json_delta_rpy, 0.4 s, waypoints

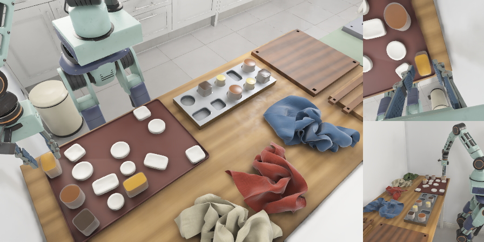R 374 -342 78, 0 0 -100, -12 -99 0, 49. Base. Camera 868 -256 669, -48 40 -78, 62 79 2

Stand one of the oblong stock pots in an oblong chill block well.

{"arm": {"position": {"x": 0.3, "y": 0.8, "z": -23.4}, "rotation": {"roll": -0.1, "pitch": 0.0, "yaw": 0.0}}}
